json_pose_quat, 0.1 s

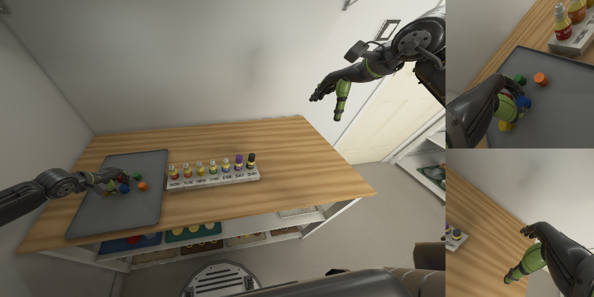R 469 -391 1120, 0 0 -100, 100 0 0, 96, tips 15 -12 123, 21 106 124, 4 106 125, -13 107 122, -28 104 102. L 474 345 814, 0 0 -100, -94 35 0, 20, tips 15 -30 123, 23 -65 125, 6 -65 124, -9 -41 63, -21 -39 57. Base. Camera 102 -12 1359, 69 -11 -71, -15 -99 0
{"right": {"position": [0.469, -0.391, 1.120], "rotation": [0.001, -0.707, -0.707, 0.000], "gripper": 0.096, "thumb": [0.015, -0.012, 0.123], "index": [0.021, 0.106, 0.124], "middle": [0.004, 0.106, 0.125], "ring": [-0.013, 0.107, 0.122], "little": [-0.028, 0.104, 0.102]}, "left": {"position": [0.474, 0.345, 0.814], "rotation": [0.001, -0.572, 0.820, 0.001], "gripper": 0.020, "thumb": [0.015, -0.030, 0.123], "index": [0.023, -0.065, 0.125], "middle": [0.006, -0.065, 0.124], "ring": [-0.009, -0.041, 0.063], "little": [-0.021, -0.039, 0.057]}, "base": [0.000, 0.000, 0.000]}

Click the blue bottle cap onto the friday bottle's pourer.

{"right": {"position": [0.468, -0.391, 1.120]}, "left": {"position": [0.474, 0.344, 0.828], "gripper": 0.005, "thumb": [0.017, -0.053, 0.115], "index": [0.022, -0.051, 0.121], "middle": [0.006, -0.052, 0.119], "ring": [-0.010, -0.041, 0.060], "little": [-0.020, -0.040, 0.055]}}
